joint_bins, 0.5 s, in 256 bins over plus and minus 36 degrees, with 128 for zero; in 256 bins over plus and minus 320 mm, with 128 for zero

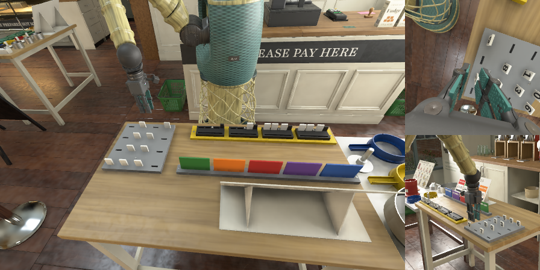R joints 167 38 -10 128 -53 -43 120, 523 -436 915, 0 1 -100, 99 -12 0, 23. Torso joints 544. Base. Camera 1239 -171 1408, -72 -2 -69, 2 100 -6

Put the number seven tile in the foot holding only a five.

131 127 99 119 137 138 94 52 128 128 128 128
